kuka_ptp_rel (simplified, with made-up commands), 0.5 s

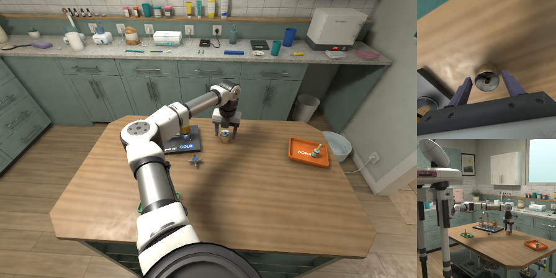R joints -27 87 92 78 93 87 147, 831 -128 887, 1 -1 -100, -32 -95 1, 66. Torso joints 667. Base. Head -4 46. Camera 250 -6 1460, 70 -5 -72, -8 -100 0

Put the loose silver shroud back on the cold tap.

PTP_REL {A1 -0.19, A2 0.80, A3 -0.52, A4 0.26, A5 -0.64, A6 0.67, A7 -0.02}
GRIP(40.1)
